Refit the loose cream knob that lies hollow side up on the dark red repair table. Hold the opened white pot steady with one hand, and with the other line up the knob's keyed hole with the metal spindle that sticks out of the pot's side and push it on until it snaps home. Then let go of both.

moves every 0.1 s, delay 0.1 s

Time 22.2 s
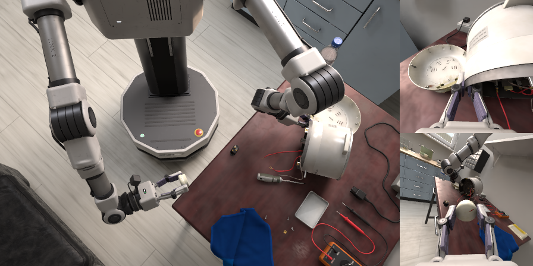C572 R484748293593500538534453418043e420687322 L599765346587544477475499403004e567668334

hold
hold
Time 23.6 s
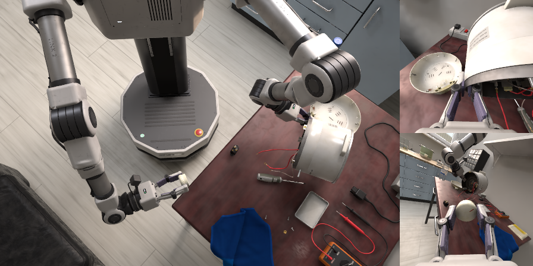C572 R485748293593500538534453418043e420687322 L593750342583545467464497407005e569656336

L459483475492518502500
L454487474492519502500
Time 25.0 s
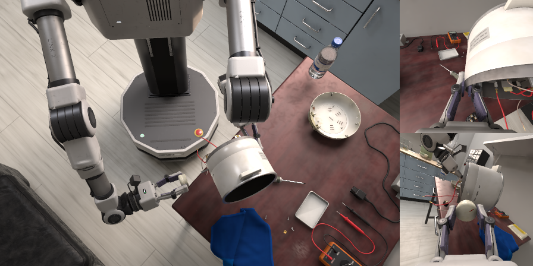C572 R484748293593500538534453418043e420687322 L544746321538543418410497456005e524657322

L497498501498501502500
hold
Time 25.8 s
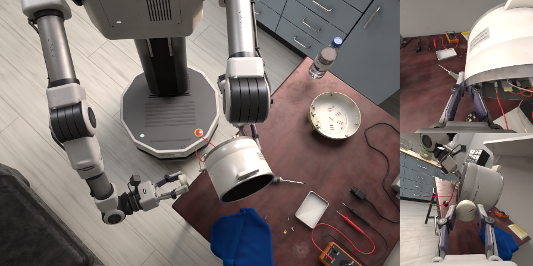C572 R484748293593500538534453418043e420687322 L543746321537543418410496457005e523658322

hold
R501497504
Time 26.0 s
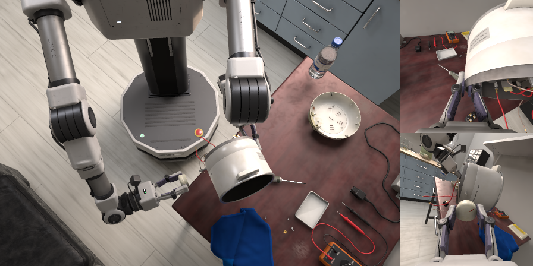C572 R484748293593500538534453418043e420687322 L543746321537543418410496457005e523658322

R505496506
R510493509499500499500 L499498502497500502500
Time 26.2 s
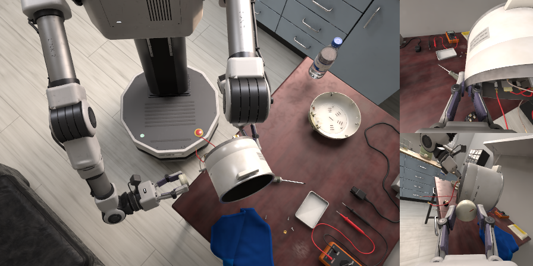C572 R485748294593500538533453418043e420687322 L543746321537543418410496457005e523658322

R514491511498500499500 L499498502
R516491512498501500500
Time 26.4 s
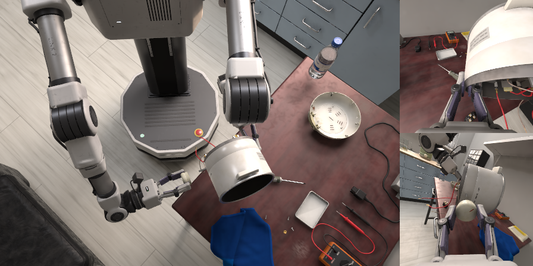C572 R487746295593500538533452419043e421685322 L543746321537543417410496457005e523658322

R517492513
R515495511
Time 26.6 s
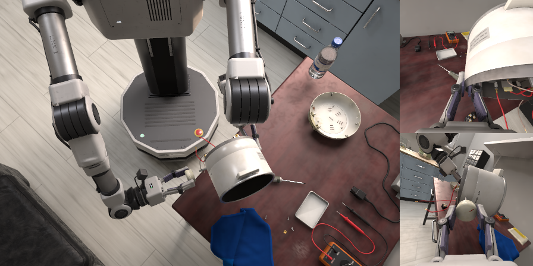C572 R490745297593501537533451419043e424682322 L543746321537542417410495457005e523658322

R512496508
R508498506
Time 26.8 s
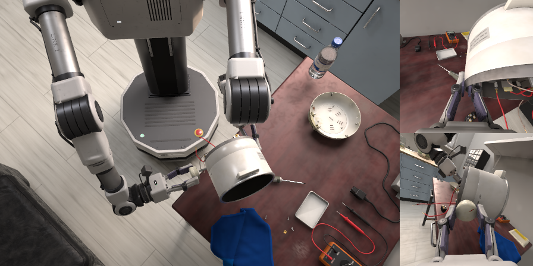C572 R493744299593501537533451419043e426679322 L543746321537542417410495457005e523658322

R505498504
R502499503
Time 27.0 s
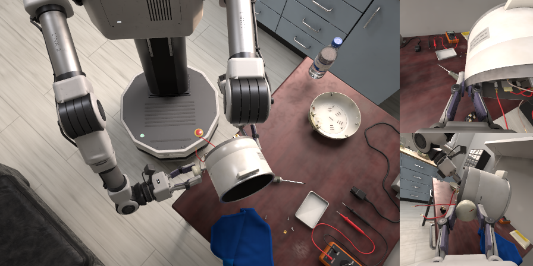C572 R495744300593501537533451419043e428679322 L543746321537543417410495457005e523658322

hold
hold
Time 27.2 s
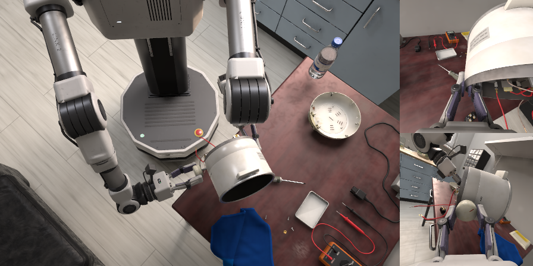C572 R496744300593501537533451419043e428679322 L543746321537542417410495457005e523658322

hold
R500498502
R502498503
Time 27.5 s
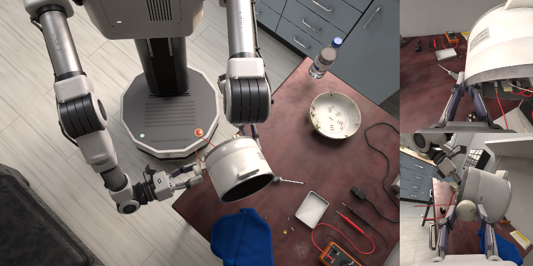C572 R496744300593501537533451419043e428679322 L543746321537542417410495457005e523658322

R503498504
R504498504
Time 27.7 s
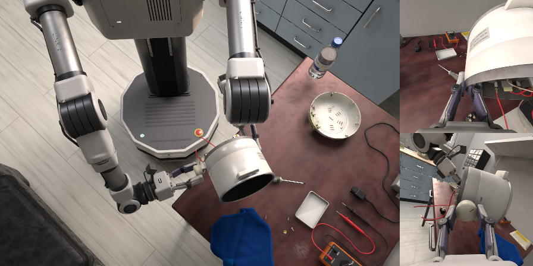C572 R496744300593501537533451419043e429679323 L543746321537543417410495457005e523658322

R504499504
R505499504
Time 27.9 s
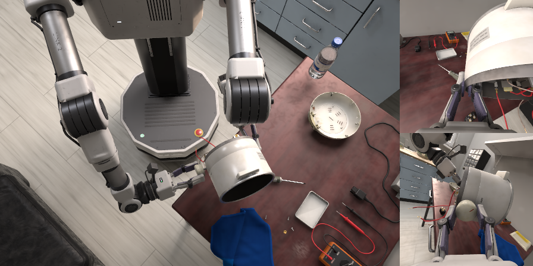C572 R497744300593501537533451419043e429679323 L543746321537543417410495457005e523658322

R506499505
R509499506
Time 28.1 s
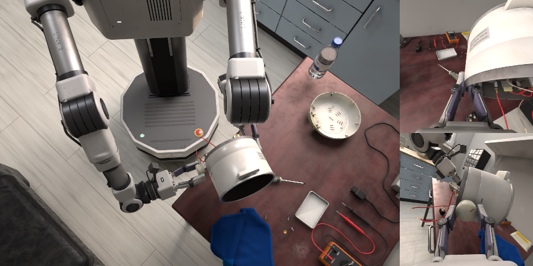C572 R498744301593501537533451419043e430679323 L544746321537543418410496457005e524658322

R512499507
R515499509
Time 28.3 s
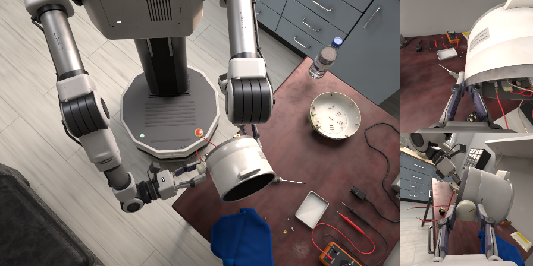C572 R499744301593501537533451419043e430679323 L544746321537543418410496457005e524658322

R516499510
R516499511
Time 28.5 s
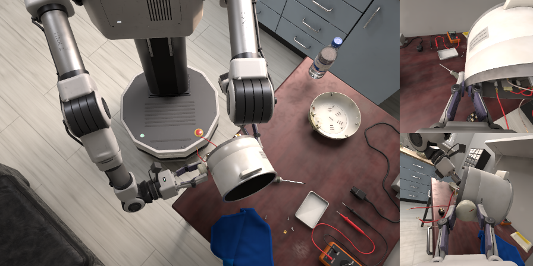C572 R500744301593501537532451419043e431679323 L545746322538543418410496457004e526659322

R515499510
R513500510
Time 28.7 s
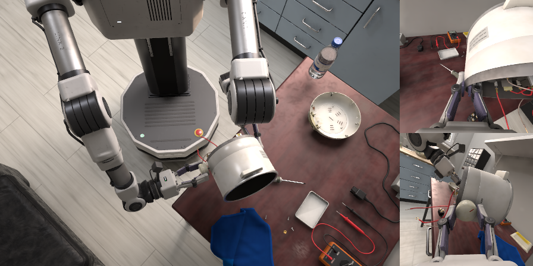C572 R500744301593501536532451419043e431679324 L545746322538543418410496456004e526659322

R506500507
R500500505
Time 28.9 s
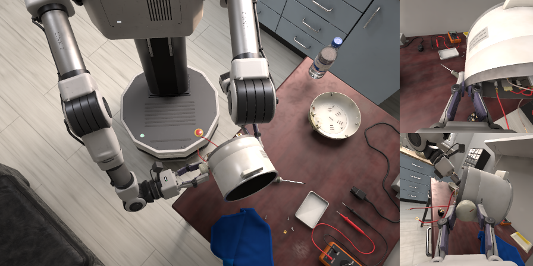C572 R500744301593501536532451419043e431679324 L545746322538543418410496456004e526659322

R496499503
R494498501
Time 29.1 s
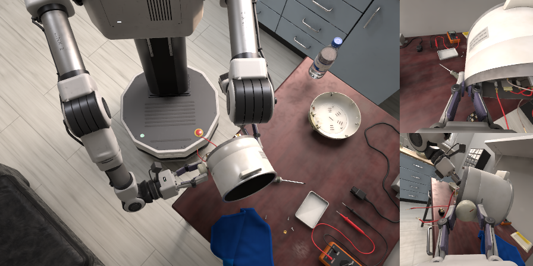C572 R499744301593501537532451419043e431679323 L544746321537543418410496457004e525659322

R494498501
R495499501 L497497500
